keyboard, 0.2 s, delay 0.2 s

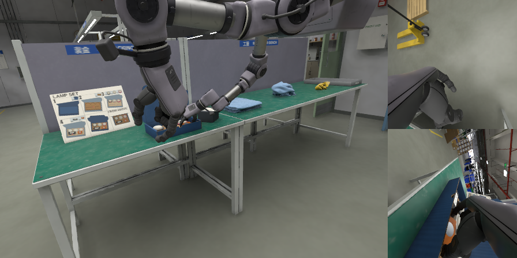R -72 369 1161, -33 81 49, -89 -8 -46, 41, tips 14 7 125, 24 82 126, 5 44 71, -11 40 63, -27 37 56. L -100 132 403, -53 75 39, -79 -61 10, 24, tips 15 -19 124, 23 -74 125, 5 -43 74, -11 -41 66, -27 -38 59. Base. Camera 410, -2 33 94, 100 7 0

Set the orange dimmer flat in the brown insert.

R> r16 x15 middle 0 0 -2 ring 0 0 -2 L> x1
